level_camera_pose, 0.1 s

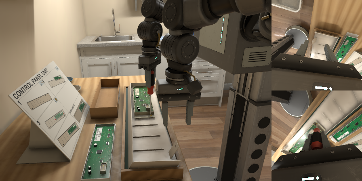R 51 311 825, 1 100 0, -51 0 -86, 28. L 107 316 527, 1 100 0, -100 1 -4, 55. Base. Camera 516, -1 38 92, 100 3 0
R513578456501600500449500414028 L527579382501600500400501496055 B500500500

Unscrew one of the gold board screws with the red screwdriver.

R513579456501600499499499400000
